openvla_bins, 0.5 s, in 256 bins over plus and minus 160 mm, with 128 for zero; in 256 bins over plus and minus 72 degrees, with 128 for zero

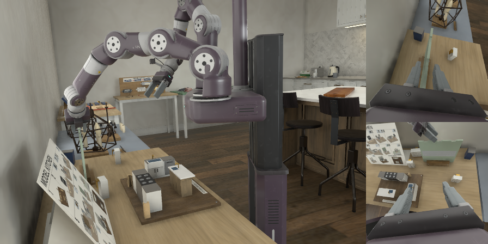R -147 -129 1368, -49 83 -25, -60 -11 79, 77. L -452 31 1258, -22 58 78, 93 -12 35, 32. Base. Camera 1276, -5 -98 -19

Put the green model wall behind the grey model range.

128 128 128 128 128 128 209 122 155 154 128 128 129 87 128 128 128
